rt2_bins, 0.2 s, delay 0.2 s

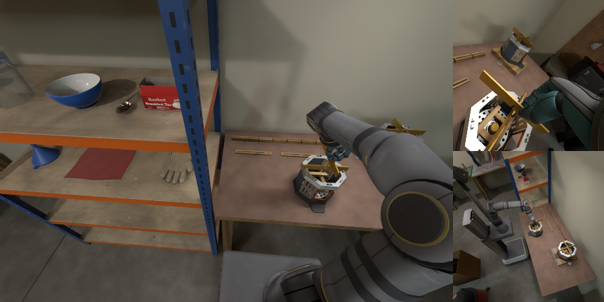R 451 -157 201, 8 -2 -100, 6 -100 3, 0, tips 13 32 104, 17 43 105, 4 43 105. Base. Camera 18 165 668, 68 6 -73, 9 -100 0

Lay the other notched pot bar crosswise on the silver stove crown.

0 128 128 128 128 128 128 255 128 128 128 128 128 128 128 128 128 128 128 128
